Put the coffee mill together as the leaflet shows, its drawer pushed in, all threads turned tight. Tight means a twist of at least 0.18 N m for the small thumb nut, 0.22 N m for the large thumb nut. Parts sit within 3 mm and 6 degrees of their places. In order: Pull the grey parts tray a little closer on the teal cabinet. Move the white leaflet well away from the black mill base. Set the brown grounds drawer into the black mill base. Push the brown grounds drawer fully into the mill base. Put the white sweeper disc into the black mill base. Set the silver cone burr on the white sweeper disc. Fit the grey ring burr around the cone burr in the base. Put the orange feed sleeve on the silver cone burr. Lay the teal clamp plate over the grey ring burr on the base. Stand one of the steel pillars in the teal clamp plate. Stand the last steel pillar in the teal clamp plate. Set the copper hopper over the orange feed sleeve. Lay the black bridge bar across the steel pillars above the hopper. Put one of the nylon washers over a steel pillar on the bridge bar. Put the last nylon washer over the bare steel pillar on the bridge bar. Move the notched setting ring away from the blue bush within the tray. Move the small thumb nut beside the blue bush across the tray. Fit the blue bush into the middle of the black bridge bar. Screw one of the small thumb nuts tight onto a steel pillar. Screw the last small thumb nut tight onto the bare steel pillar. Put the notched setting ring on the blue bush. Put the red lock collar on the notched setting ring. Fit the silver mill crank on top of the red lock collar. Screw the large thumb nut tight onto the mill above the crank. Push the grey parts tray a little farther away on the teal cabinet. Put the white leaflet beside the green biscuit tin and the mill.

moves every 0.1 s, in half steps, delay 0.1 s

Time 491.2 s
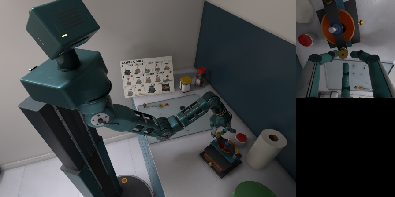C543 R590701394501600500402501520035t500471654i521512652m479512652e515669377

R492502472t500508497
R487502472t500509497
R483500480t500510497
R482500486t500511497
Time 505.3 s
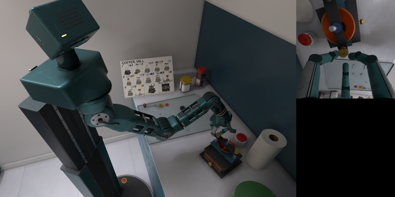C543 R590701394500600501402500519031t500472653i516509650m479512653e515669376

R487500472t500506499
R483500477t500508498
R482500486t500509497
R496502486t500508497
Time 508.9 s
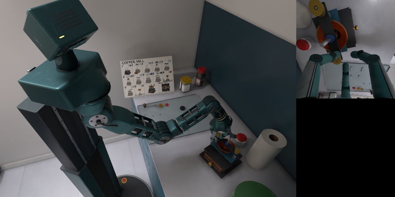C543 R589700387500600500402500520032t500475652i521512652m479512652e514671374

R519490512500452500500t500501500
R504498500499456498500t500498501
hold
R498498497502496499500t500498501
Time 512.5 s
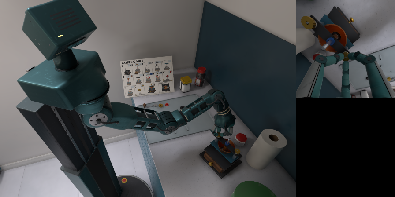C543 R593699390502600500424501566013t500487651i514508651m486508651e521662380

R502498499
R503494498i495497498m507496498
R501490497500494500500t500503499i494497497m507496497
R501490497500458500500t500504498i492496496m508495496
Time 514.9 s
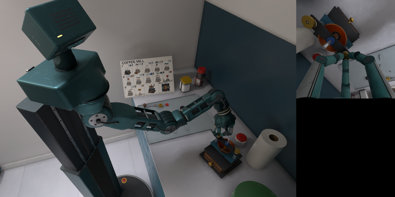C543 R593699390501600501424501565010t500486652i514508653m492505650e521661380

Rt500498501m481511509
R502528496m480511509
R503516498m479512509
R502502499t500498501m479512509
R504498502m479512508
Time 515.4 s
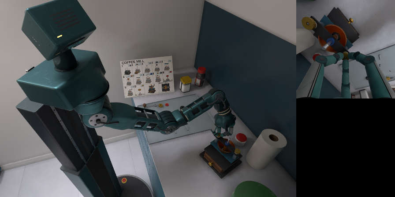C543 R593698390501600501424500566012t500484653i514508652m490506651e521661380

R502498503498494501500m481511506
R499500503500458500500t500501499m499501499
R496498500500420500500m512493495
R498498497500402500500m515492494
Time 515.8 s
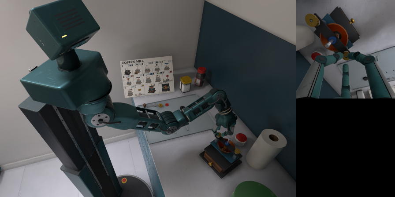C543 R594698390499600500416499555027t500484653i514508652m471517658e520662379

R500498496502404499500
R502504496501440497500m505497498
R503512501500478500500
R501518502
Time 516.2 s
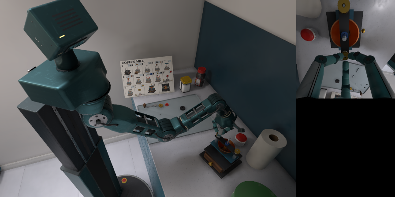C543 R593698390500600500400500496015t500485652i514508652m485509653e518667373

R500520500500502500500
R500524500500506500500t500499501
R502528499501510502500
R503530498499526503500m499501502
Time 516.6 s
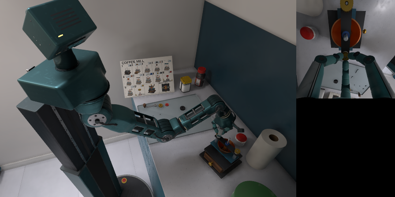C543 R593699390501600500400501495014t500484652i514508652m487507651e517668373

R503530498498542504500i500500501
R503528498498550504500m498501503
R503528498498554504500
R503528498498554504500m497501504
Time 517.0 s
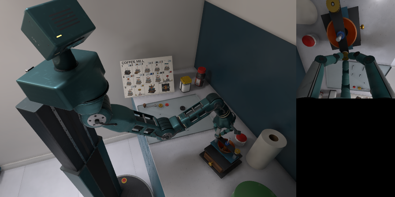C543 R593699391501600501402501520014t500484652i514508653m488507651e518667375

R504530495498552504500
R504530495498552504500i499499499m496502504
R503530493498550504500
R505530492498534504500i498499499m495503504
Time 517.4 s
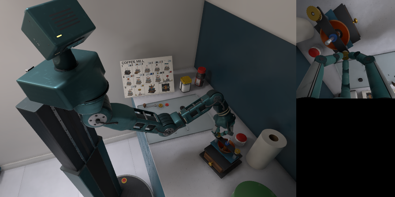C543 R593699391502600501416501554014t500484653i515509653m489506651e520663379

Rt500500501m494503504
Rm498501501
Rt500498502i494496498
Ri495497498m503498498
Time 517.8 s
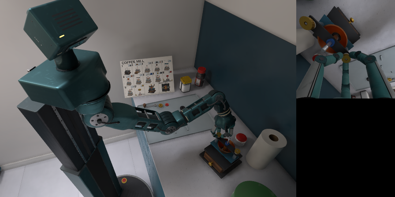C543 R593702390501600500425500566022t500483653i517510654m481511656e520662379

Ri494497497m504498497
Ri494496497m505497497
R500502500t500502499m506497497
Rm506496497
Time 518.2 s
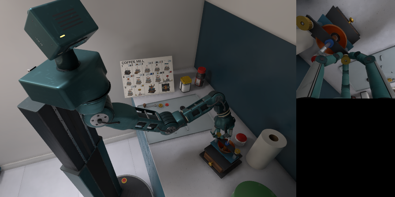C543 R593702390500600500425500566021t500483654i515509653m482511655e520662379

Rt500502498m507496496
R500500500t500496498i500500498m502499496
R501498502t500492498i503502498m499500496
R501498502500498500500t500492499i504502498m499501496
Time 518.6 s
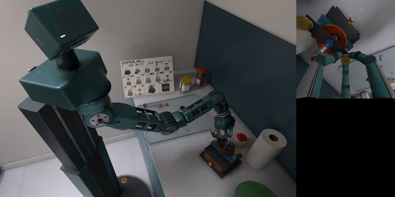C543 R593702390500600500425500566022t500481652i515509652m482510653e520662380

R500498500500496500500t500496500i505503499
R500500500500468500500i504502501m497502501
R500500500500428500500t500501501
R499500498500404500500m498501502
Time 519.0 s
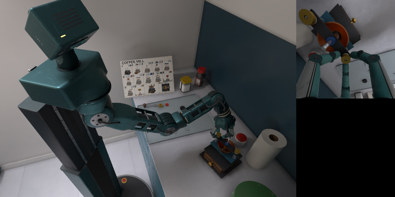C543 R593702391500600500414500551031t500475652i521512651m480512651e520663379

R499500498500400500500
R501500497500430500500
R502500499502470499500
hold
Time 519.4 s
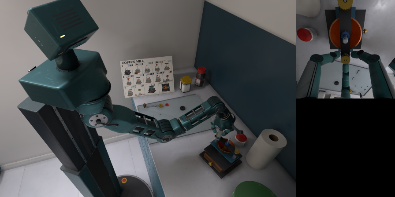C543 R593702390500600500400500495033t500475653i521512652m478513652e517668373

R500500500500500500500
Rt500502499
Rt500506499i497498500m504498500
R500500500500502500500t500505500
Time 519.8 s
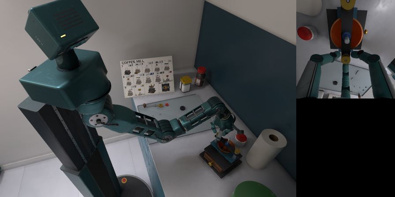C543 R593702390500600500400500493032t500476652i521512652m478512652e517669373

Rt500504500i496498500m504498500
R500500500500502500500t500504500i496498500m504498500
Rt500505500m504498500
R499500498500502500500t500499500i496498500m499500500
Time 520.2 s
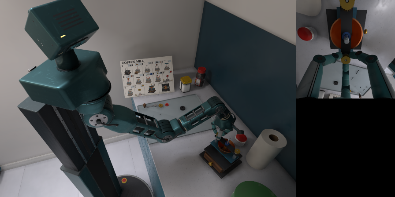C543 R594702390500600500400500495023t500481653i518510652m482510653e517669373

Rt500506497i492495496m509495496
R497502499500504500500t500516491i481489488m521488487
R498502501500532500500t500522488i476486483m527484482
R498500501500570500500t500518491i481489488m522487486
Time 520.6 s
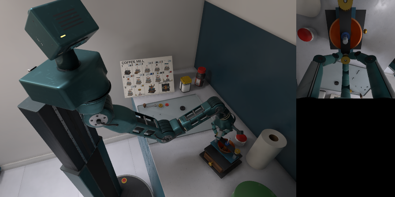C543 R593702390500600500400500500020t500482652i515509651m483510652e517669373

R498500501500594500500t500519490i479488487m524486485
R501498502498600501500t500518491i481489488m522487486
R500498500498572501500t500520489i478487486m524485484
R500498500499532498500t500523487i475485482m527484481
